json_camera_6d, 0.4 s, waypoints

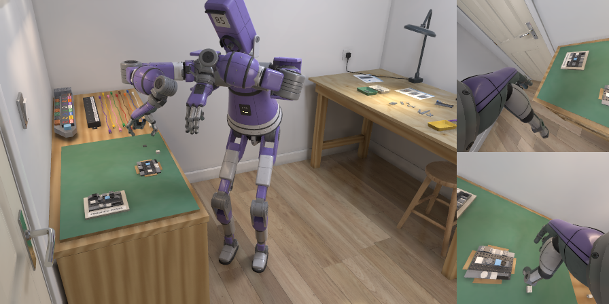R -342 -70 1527, 0 89 45, -100 1 -1, 41, tips 15 9 118, 15 85 118, 7 44 74, -10 40 66. L -113 -100 1328, 0 89 46, 31 -43 84, 96, tips 15 12 123, 21 -106 124, 4 -106 125, -13 -107 122. Base. Camera 766, 0 -89 -46
{"right": {"position": [-0.342, -0.070, 1.527], "rotation": [0.016, 0.451, -0.893, -1.000, 0.011, -0.013], "gripper": 0.041, "thumb": [0.015, 0.009, 0.118], "index": [0.015, 0.085, 0.118], "middle": [0.007, 0.044, 0.074], "ring": [-0.010, 0.040, 0.066]}, "left": {"position": [-0.113, -0.100, 1.328], "rotation": [-0.949, -0.142, 0.281, 0.315, -0.433, 0.845], "gripper": 0.096, "thumb": [0.015, 0.012, 0.123], "index": [0.021, -0.106, 0.124], "middle": [0.004, -0.106, 0.125], "ring": [-0.013, -0.107, 0.122]}, "base": [0.000, 0.000, 0.000]}

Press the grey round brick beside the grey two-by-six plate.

{"right": {"position": [-0.342, -0.078, 1.523], "rotation": [0.017, 0.452, -0.892, -1.000, 0.013, -0.013], "gripper": 0.041, "thumb": [0.015, 0.008, 0.117], "index": [0.015, 0.085, 0.118], "middle": [0.007, 0.043, 0.073], "ring": [-0.010, 0.040, 0.065]}, "left": {"position": [-0.113, -0.099, 1.328], "rotation": [-0.949, -0.142, 0.281, 0.315, -0.433, 0.845], "gripper": 0.096, "thumb": [0.015, 0.012, 0.123], "index": [0.021, -0.106, 0.124], "middle": [0.004, -0.106, 0.125], "ring": [-0.013, -0.107, 0.122]}, "base": [0.000, 0.000, 0.000]}
